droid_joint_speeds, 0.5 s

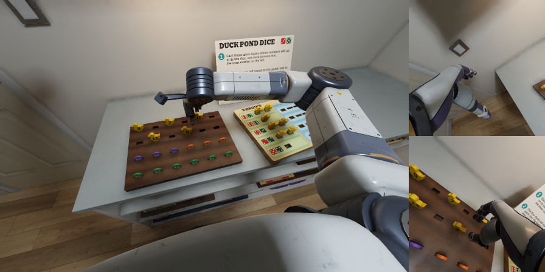R joints 89 34 -85 117 55 -87 80, 527 -68 901, -1 0 -100, 100 4 -1, 35, tips 15 22 124, 23 72 126, 6 72 125, -10 40 66, -21 39 59. L joints 119 49 -75 67 82 -97 17, 607 380 1219, 0 0 -100, -100 0 0, 96, tips 15 12 123, 21 -106 124, 4 -106 125, -13 -107 122, -28 -104 102. Torso joints 578. Base. Head -15 51. Camera 124 -19 1284, 61 -16 -78, -25 -97 0

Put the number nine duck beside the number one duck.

[-0.01, -0.74, 0.02, -0.70, -0.07, -0.06, 0.03, 0.63, 0.000, 0.000, 0.000, 0.000, 0.000, 0.000, 0.000, 0.000, 0.000, 0.000, 0.000, 0.000, 0.000, 0.000, 0.000, 0.01, -0.01, 0.00, -0.01, 0.00, 0.00, -0.01, 0.00, 0.000, 0.000, 0.000, 0.000, 0.000, 0.000, 0.000, 0.000, 0.000, 0.000, 0.000, 0.000, 0.000, 0.000, 0.000, -0.004, 0.000, 0.000, 0.000, 0.00, 0.00]
